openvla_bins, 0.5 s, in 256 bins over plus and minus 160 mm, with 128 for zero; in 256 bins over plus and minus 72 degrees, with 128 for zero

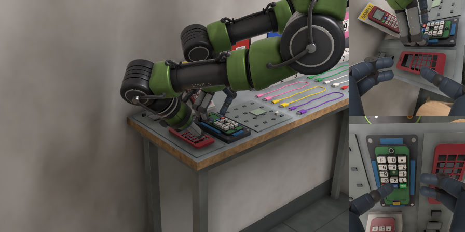R 114 6 1142, 3 90 43, -75 30 -58, 40, tips 0 -29 129, 12 28 131, -12 28 130. L 25 4 1051, 20 11 97, 69 68 -22, 40, tips 0 29 130, 12 -28 131, -12 -28 131. Base. Camera 534, -3 -90 -42

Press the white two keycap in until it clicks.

126 136 130 128 128 128 81 128 128 128 128 128 128 128 128 128 128 128 128 128 128 128 81 128 128 128 128 128 128 128 128 128 128 128 128
